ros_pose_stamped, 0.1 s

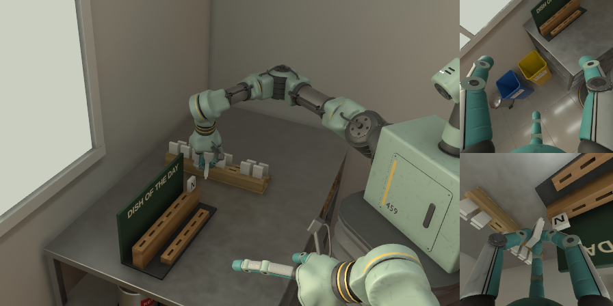R 328 -581 165, -12 -20 -97, 91 -42 -2, 11, tips 0 -17 147, 10 7 145, -9 7 146. L 491 69 363, 30 -70 -65, -90 -44 5, 142, tips 0 82 147, 71 -41 147, -71 -41 147. Base. Camera 840 519 991, -40 -74 -54, -90 44 6
right_pose: {position: {x: 0.3284, y: -0.5808, z: 0.1647}, orientation: {x: 0.836, y: 0.536, z: -0.103, w: 0.052}}
right_gripper: {position: 0.0111}
right_thumb: {thumb_x: 0.0000, thumb_y: -0.0172, thumb_z: 0.1469}
right_index: {index_x: 0.0096, index_y: 0.0070, index_z: 0.1449}
right_middle: {middle_x: -0.0092, middle_y: 0.0069, middle_z: 0.1455}
left_pose: {position: {x: 0.4905, y: 0.0691, z: 0.3632}, orientation: {x: 0.774, y: -0.473, z: 0.345, w: 0.242}}
left_gripper: {position: 0.1421}
left_thumb: {thumb_x: 0.0000, thumb_y: 0.0820, thumb_z: 0.1466}
left_index: {index_x: 0.0711, index_y: -0.0410, index_z: 0.1465}
left_middle: {middle_x: -0.0711, middle_y: -0.0411, middle_z: 0.1465}
base: {forward: 0.0000, left: 0.0000, turn_left: 0.000}

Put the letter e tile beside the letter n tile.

right_pose: {position: {x: 0.3441, y: -0.5506, z: 0.1661}, orientation: {x: 0.884, y: 0.454, z: -0.103, w: 0.032}}
right_gripper: {position: 0.0000}
right_thumb: {thumb_x: 0.0000, thumb_y: -0.0110, thumb_z: 0.1446}
right_index: {index_x: 0.0076, index_y: 0.0041, index_z: 0.1433}
right_middle: {middle_x: -0.0070, middle_y: 0.0030, middle_z: 0.1440}
left_pose: {position: {x: 0.4906, y: 0.0690, z: 0.3631}, orientation: {x: 0.774, y: -0.473, z: 0.345, w: 0.243}}
base: {forward: -0.0001, left: 0.0000, turn_left: 0.000}
